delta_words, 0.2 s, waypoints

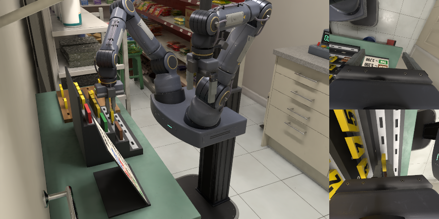R -225 577 1144, 0 100 0, 92 0 39, 11. L 117 393 911, 0 100 0, 49 0 -87, 110. Base. Camera 724, 0 45 89, 100 0 0

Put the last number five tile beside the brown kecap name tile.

R down 6 tipaway 0 close 11 L right 0 tipaway 0 B500500500
